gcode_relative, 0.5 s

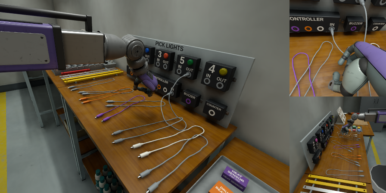R 704 -26 107, 0 45 -89, 81 -52 -26, 5, tips 18 30 104, 18 66 105, 6 36 86, -9 31 79, -18 32 70. Base. Camera 311 -461 390, 61 65 -46, 75 -66 6

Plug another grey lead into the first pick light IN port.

G91 G1 X-21.2 Y24.5 Z-14.6 A-4.1 B-2.2 C32.0 S5.0
